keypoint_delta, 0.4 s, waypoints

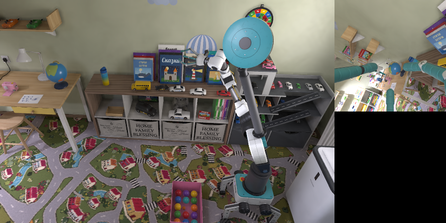R 108 876 1617, -79 12 60, 9 99 -8, 53, tips 0 -33 199, 28 17 199, -28 16 199. Base. Camera 2213, 0 66 75, 100 0 0

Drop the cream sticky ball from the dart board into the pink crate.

R493506507506492507506501509t500500500i500500500m500500500 B500500500
